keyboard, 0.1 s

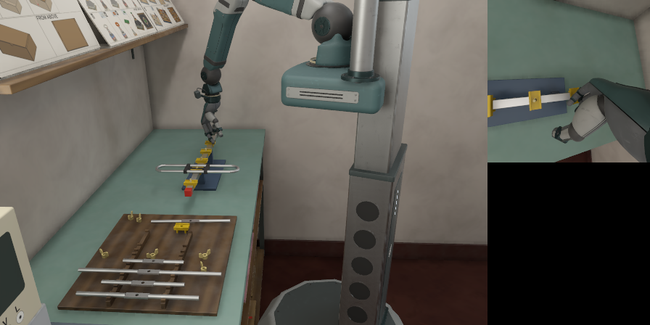R -122 509 1473, 37 80 -47, -50 60 63, 35, tips 15 12 125, 15 81 125, 6 44 74. Base. Camera 623, -1 39 92, 100 3 0

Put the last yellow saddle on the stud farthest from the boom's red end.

> r2 s1
